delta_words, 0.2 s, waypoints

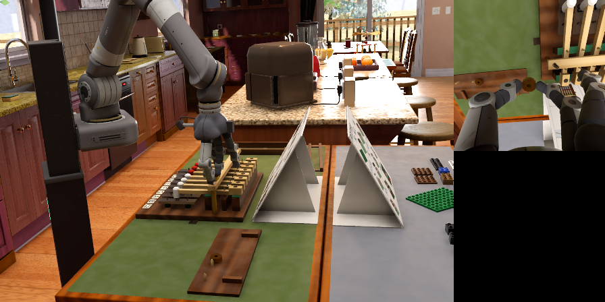R -62 455 1379, 0 100 1, 35 -1 94, 26, tips 0 -26 176, 30 100 173, 0 23 178, -30 101 174. Base. Camera 627, -2 27 96, 100 6 0

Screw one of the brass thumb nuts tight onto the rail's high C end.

R left 3 up 8 away 23 ccw 9 close 15t500505499i500500500m500493498r500500500 B500500500
